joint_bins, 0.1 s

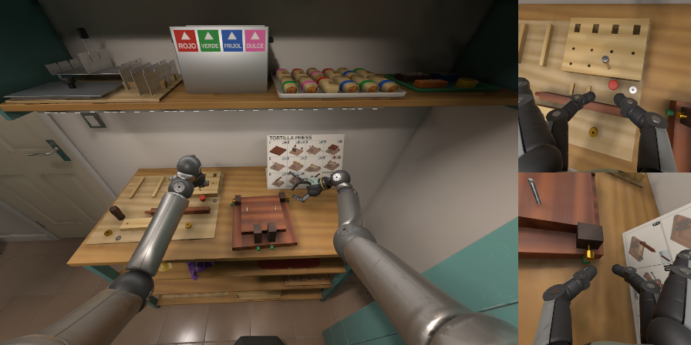R joints 50 -3 55 38 -52 -82 3, 732 -180 72, 28 69 -66, 91 3 41, 22, tips 0 -21 145, 23 101 131, 0 19 147, -23 98 133. L joints 29 15 -15 93 4 -93 103, 695 290 161, 46 25 -85, 15 -97 -21, 27, tips 0 23 145, 23 -102 129, 0 -22 147, -23 -101 131. Torso joints 852. Base. Head 0 41. Camera 141 0 726, 75 0 -66, 0 -100 0

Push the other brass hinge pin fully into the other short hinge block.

128 128 128 128 129 128 128 44 128 128 128 128 128 128 128 128 128 128 128 128 128 128 128 128 128 128 128 55 128 128 128 128 128 128 128 128 128 128 128 128 128 128 128 128 128 128
